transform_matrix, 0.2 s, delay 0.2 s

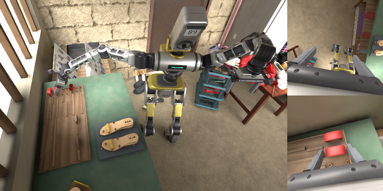R 25 -851 830, 15 -55 -82, -97 -26 0, 69. L 412 231 1230, 0 0 -100, 0 -100 0, 110. Base. Camera 983 -289 1787, -69 7 -72, 4 100 6
right matrix: 0.211 -0.967 0.146 0.025 -0.792 -0.256 -0.555 -0.851 0.573 0.002 -0.819 0.830; gripper: 0.069
left matrix: 1.000 -0.001 0.000 0.412 -0.001 -1.000 -0.001 0.231 0.000 0.001 -1.000 1.230; gripper: 0.110
base: 0.000 0.000 0.000

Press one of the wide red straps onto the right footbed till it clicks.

right matrix: 0.212 -0.966 0.146 0.025 -0.791 -0.257 -0.555 -0.851 0.574 0.002 -0.819 0.818
